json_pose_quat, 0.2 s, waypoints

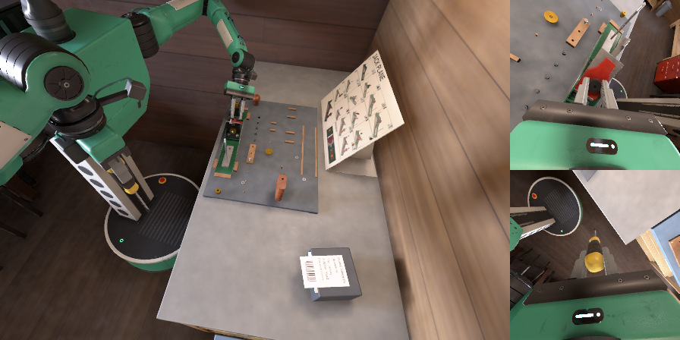R 376 -255 335, -1 1 -100, 94 -35 -1, 28. L 423 244 81, 11 -71 -70, -84 -44 32, 23. Base. Camera 694 -435 716, -15 57 -81, 95 31 4
{"right": {"position": [0.376, -0.255, 0.335], "rotation": [0.006, -0.821, -0.571, -0.001], "gripper": 0.028}, "left": {"position": [0.423, 0.244, 0.081], "rotation": [0.314, 0.817, -0.425, 0.231], "gripper": 0.023}, "base": [0.000, 0.000, 0.000]}

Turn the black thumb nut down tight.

{"right": {"position": [0.375, -0.255, 0.335], "rotation": [0.007, -0.821, -0.571, -0.002], "gripper": 0.000}, "left": {"position": [0.423, 0.243, 0.081], "rotation": [0.267, 0.727, -0.566, 0.285], "gripper": 0.000}, "base": [0.000, 0.000, 0.001]}
